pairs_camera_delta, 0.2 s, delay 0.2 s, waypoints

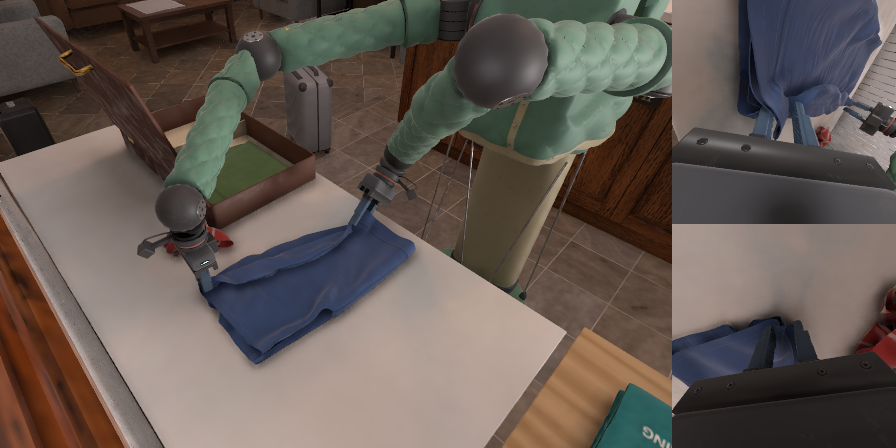R -291 125 895, -1 74 67, -61 -53 58, 26. L 57 -7 1062, -53 84 11, -50 -21 -84, 24. Base. Camera 736, 1 -74 -67

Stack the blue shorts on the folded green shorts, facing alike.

R: position x=-19 y=-16 z=+11 rotation rx=+0.0 ry=+0.0 rz=+0.3 | L: position x=+14 y=-18 z=+11 rotation rx=+4.0 ry=+3.0 rz=-3.2 | base forward=+0 left=+0 turn_left=+0.0
